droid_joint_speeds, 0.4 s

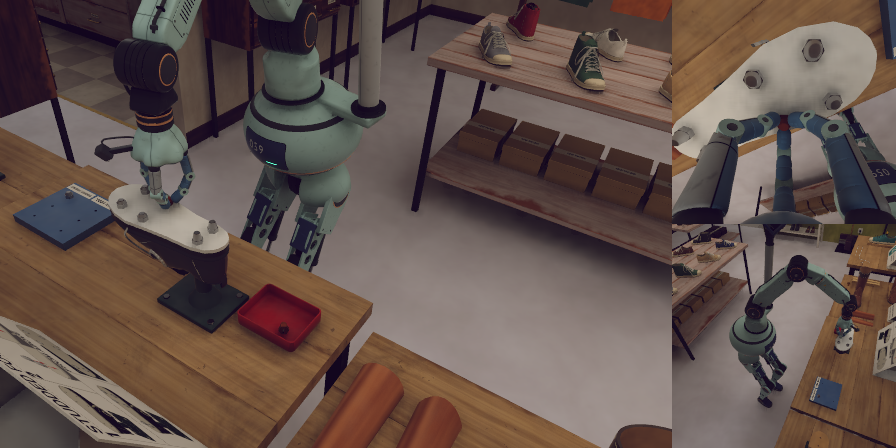R joints -20 29 93 -3 51 165, 490 178 971, 0 0 -100, -80 -61 0, 11, tips 0 -14 146, 12 7 146, -12 7 146. Torso joints 283. Base. Camera 945 901 1561, -64 -47 -61, -63 77 6

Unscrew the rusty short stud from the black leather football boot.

[0.00, -0.01, 0.01, 0.01, -0.01, -0.74, 1.00, 0.000, 0.011, -0.007, -0.014, -0.010, -0.012, 0.014, -0.009, -0.012, 0.000, 0.000, 0.000, 0.000]
